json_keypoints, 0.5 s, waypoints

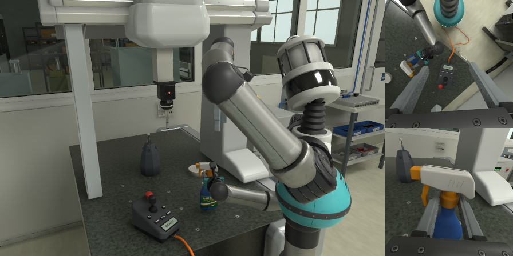R 388 -287 1023, 43 -89 -19, -90 -43 1, 33. L 277 -27 1350, 0 0 -100, 0 100 0, 80. Camera 74 823 1626, 31 -89 -32, -94 -33 -1
{"right": {"points": [337.2, -180.7, 1045.5, 411.9, -275.5, 1022.8, 364.6, -298.4, 1023.1]}, "left": {"points": [276.6, -26.7, 1470.3, 276.5, 23.2, 1350.3, 276.6, -76.8, 1350.3]}}

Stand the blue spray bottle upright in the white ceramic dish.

{"right": {"points": [358.4, -261.6, 1090.2, 442.3, -346.8, 1067.8, 409.6, -369.6, 1067.8]}, "left": {"points": [276.2, -26.4, 1470.4, 276.1, 23.5, 1350.4, 276.2, -76.5, 1350.5]}}
